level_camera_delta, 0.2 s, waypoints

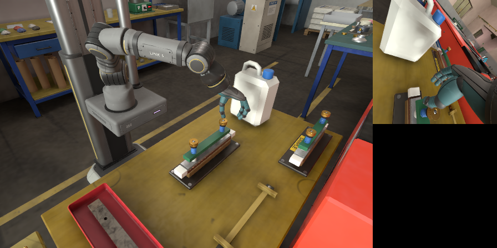R 143 379 563, 0 100 0, 100 0 2, 38, tips 12 15 104, 20 65 105, 5 66 105. Base. Camera 497, 0 59 81, 100 0 0

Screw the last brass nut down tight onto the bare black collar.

R472501478500501500501t501499500i500499500m501498500 B500500500
